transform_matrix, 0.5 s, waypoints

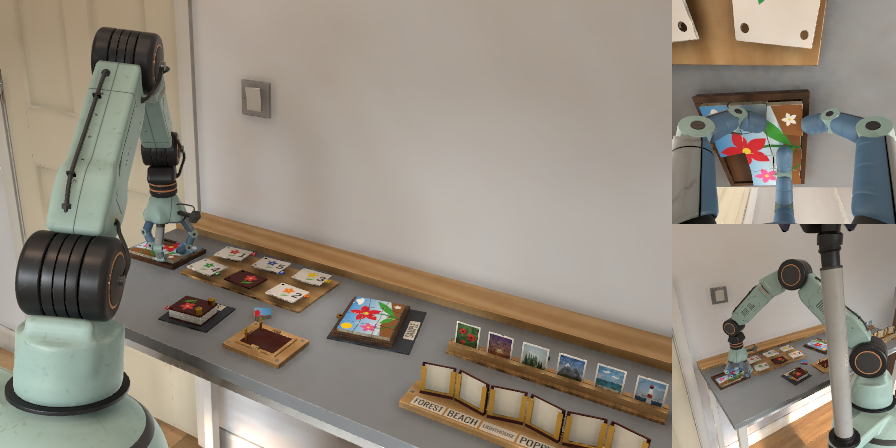R 433 272 817, 0 1 -100, -84 54 1, 37, tips 0 -28 133, 23 15 133, -21 12 131. Base. Camera -587 -695 1427, 83 43 -36, 47 -88 3
matrix: -0.537 -0.844 -0.002 0.433 -0.844 0.536 0.009 0.272 -0.007 0.006 -1.000 0.817; gripper: 0.037; thumb: 0.000 -0.028 0.133; index: 0.023 0.015 0.133; middle: -0.021 0.012 0.131
base: 0.000 0.000 0.000

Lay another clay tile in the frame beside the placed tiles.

matrix: -0.537 -0.844 -0.002 0.433 -0.844 0.537 0.009 0.273 -0.006 0.006 -1.000 0.814; gripper: 0.043; thumb: 0.000 -0.032 0.133; index: 0.026 0.017 0.132; middle: -0.024 0.014 0.131
